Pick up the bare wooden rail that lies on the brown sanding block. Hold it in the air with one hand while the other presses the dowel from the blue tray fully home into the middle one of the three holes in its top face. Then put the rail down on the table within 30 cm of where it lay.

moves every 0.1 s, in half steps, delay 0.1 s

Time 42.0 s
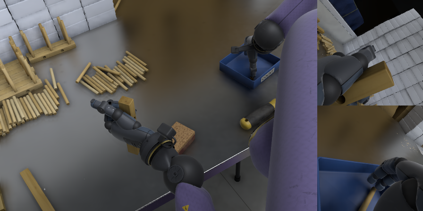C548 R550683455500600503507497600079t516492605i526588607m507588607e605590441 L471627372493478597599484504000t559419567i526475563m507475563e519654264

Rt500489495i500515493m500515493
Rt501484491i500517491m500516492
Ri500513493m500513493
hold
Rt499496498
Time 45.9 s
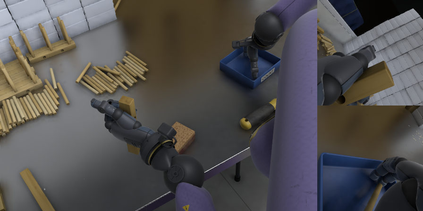C548 R550684454499599486501514599083t517482600i526596604m507596604e607589440 L471627372493478597599484504000t559419567i526475563m507475563e519654264

R497480483473488503500e523492492
R493486468483492503500e508496499
R491492454e492498504
R491498447500500500500e481498509
R492498450e480500510
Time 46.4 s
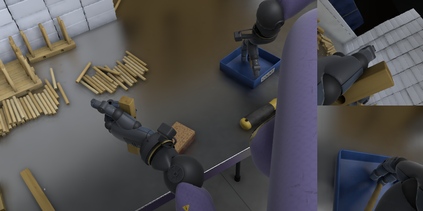C548 R548681446498595470494530595083t517482600i526596604m507596604e613587438 L471627372493478597599484504000t559419567i526475563m507475563e520654264

R496502465e480500510
R498506482
R500506493
R500502497
R501500498
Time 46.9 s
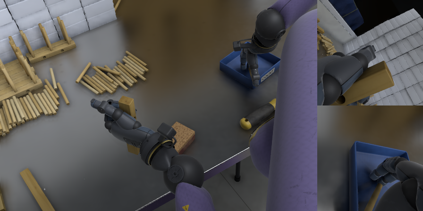C548 R547683440498596471494529595083t517482600i526596604m507596604e609587440 L471627372493478597599484504000t559419567i526475563m507475563e519654264

Rt499502501i500497501m500498501
Rt500501500i500499500m500499500
Rt500499499i500501499m500501499
Rt500497499i500503498m500503498
Rt501495498i500505497m500505497
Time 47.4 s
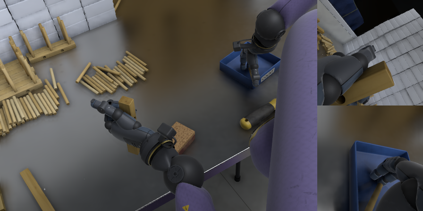C548 R547683440498596471494529595083t517481599i526597603m507597603e609587440 L471627372493478597599484504000t559419567i526475563m507475563e519654264

Rt501494496i500507495m500508494
Rt499496497m500506496
Rt499499499i500503498
hold
R500488497499496502500
